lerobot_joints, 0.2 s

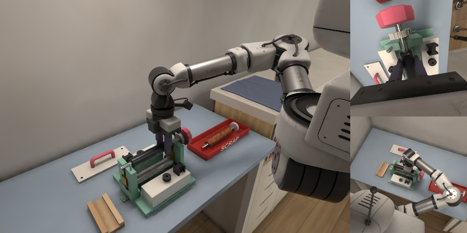R joints 61 107 -90 127 -76 79 155, 620 23 123, 0 0 -100, -100 1 0, 29. Torso joints 658. Base. Camera 182 360 555, 65 -57 -50, -66 -75 0
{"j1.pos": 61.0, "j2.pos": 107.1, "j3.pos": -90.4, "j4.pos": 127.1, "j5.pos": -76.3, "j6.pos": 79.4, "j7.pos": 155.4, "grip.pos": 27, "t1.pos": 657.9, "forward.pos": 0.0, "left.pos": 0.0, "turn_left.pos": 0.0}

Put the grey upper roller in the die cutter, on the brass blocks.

{"j1.pos": 60.5, "j2.pos": 106.1, "j3.pos": -92.8, "j4.pos": 127.5, "j5.pos": -78.6, "j6.pos": 77.9, "j7.pos": 156.0, "grip.pos": 0, "t1.pos": 658.2, "forward.pos": -0.2, "left.pos": 0.0, "turn_left.pos": 0.0}
